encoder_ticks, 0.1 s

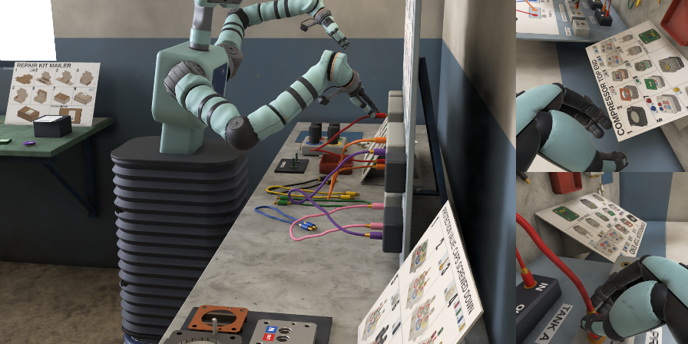R joints 56 53 -10 94 109 -90 -44, 608 -242 273, 65 1 -76, -1 100 0, 7, tips 13 29 105, 18 49 105, 3 49 106. L joints 72 120 -52 99 157 -63 -68, 474 460 387, 58 21 -79, -34 94 0, 27, tips 13 -19 104, 18 -59 105, 3 -59 105. Torso joints 213. Base. Camera 656 -2154 659, -18 94 -28, 98 19 -2
2680,2652,1935,3119,3284,1021,1543,7,13,29,105,18,49,105,3,49,106,2867,3408,1453,3171,3831,1331,1275,27,13,-19,104,18,-59,105,3,-59,105,213,0,0,2048

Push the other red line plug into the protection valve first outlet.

2680,2652,1935,3118,3284,1021,1542,0,13,29,104,18,45,105,3,50,105,2867,3408,1453,3171,3831,1331,1275,27,13,-19,104,18,-59,105,3,-59,105,213,0,0,2048
